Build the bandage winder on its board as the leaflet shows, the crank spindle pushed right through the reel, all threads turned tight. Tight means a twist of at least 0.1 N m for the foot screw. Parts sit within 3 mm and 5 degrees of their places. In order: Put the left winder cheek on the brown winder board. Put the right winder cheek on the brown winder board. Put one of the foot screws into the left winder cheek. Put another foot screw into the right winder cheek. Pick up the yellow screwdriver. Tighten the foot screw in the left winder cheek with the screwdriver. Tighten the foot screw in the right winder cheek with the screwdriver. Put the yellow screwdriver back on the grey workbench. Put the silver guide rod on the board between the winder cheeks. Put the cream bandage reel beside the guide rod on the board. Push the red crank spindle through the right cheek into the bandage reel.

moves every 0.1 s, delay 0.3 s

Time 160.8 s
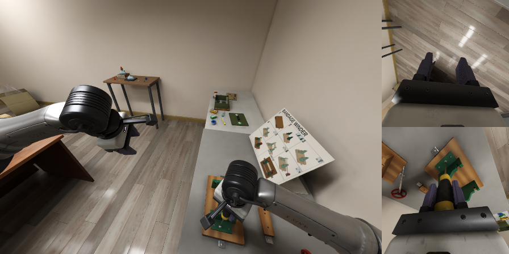C537 R529619291500600500419500559030e597581245 L452574324508591540504540408052e371559296 E529537

hold
hold
R500503501
R500506501500504500500
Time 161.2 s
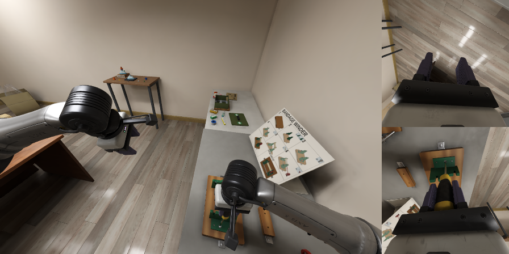C537 R529619291500600500401500510030e596581245 L452574324508591540504540408052e371559296 E529537

R500505500499525500500
R501502499500547500500
R501502499500559500500
R500502499500561500500
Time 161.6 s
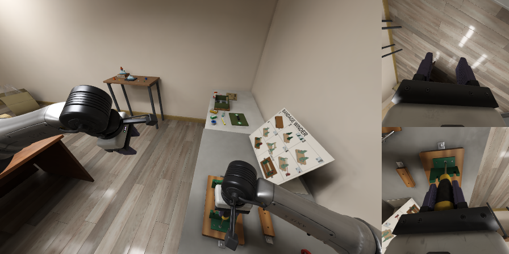C537 R529620291500600500401500516030e596582245 L452574324508591540504540408052e371559296 E529537

R500502499500562500500
R500502499500562500500
R500502499501562500500
R499502499501562500500
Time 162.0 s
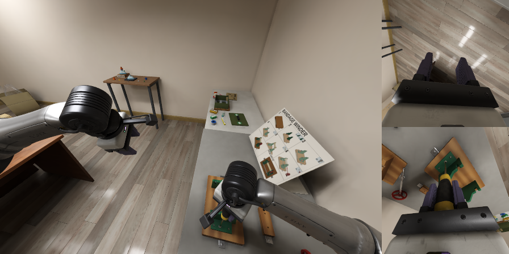C537 R529620291500600499444501583030e596583245 L452574324508591540504540408052e371559296 E529537

R499502499501561500500
R499502500501561500500
R499502500501562500500
R499502500501562500500
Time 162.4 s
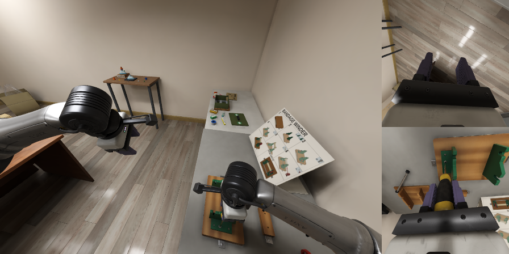C537 R529620290500600499518501598030e596584245 L452574324508591540504540408052e371559296 E529537

R499502500501562500500
R499502501501558500500
R499502501501537500500
R500502501501515500500
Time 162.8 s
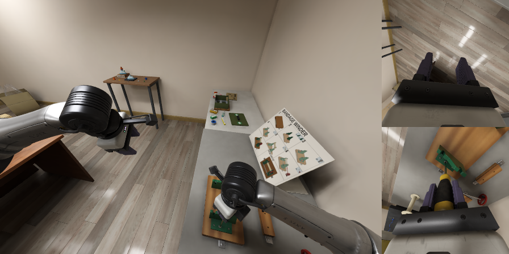C537 R529620290500600499592501539030e596585245 L452574324508591540504540408052e371559296 E529537

hold
hold
R500502500
R500502500501504500500
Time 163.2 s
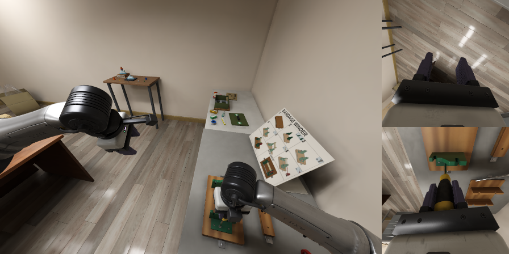C537 R529620290500600499600500496030e596586245 L452574324508591540504540408052e371559296 E529537

R500502501501525500500
R499502501500544500500
R499502501500535500500
R500502500501515500500
